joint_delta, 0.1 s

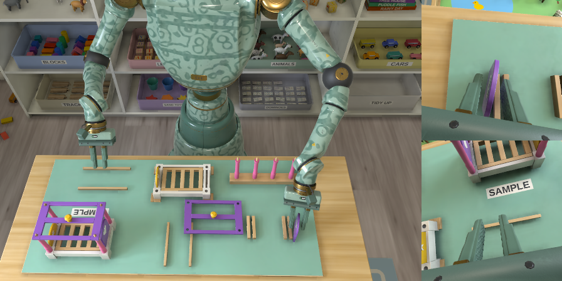R joints 15 30 -15 108 50 -87 -140, 509 -279 150, 57 9 -82, 14 -99 -1, 23. L joints 57 49 -83 67 61 -34 -137, 593 393 69, 57 -2 -82, -5 -100 -1, 28. Torso joints 383. Base. Camera 1188 224 1273, -59 -11 -80, -15 99 -2

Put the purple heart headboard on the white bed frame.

L497491499484499509493500 B500500500
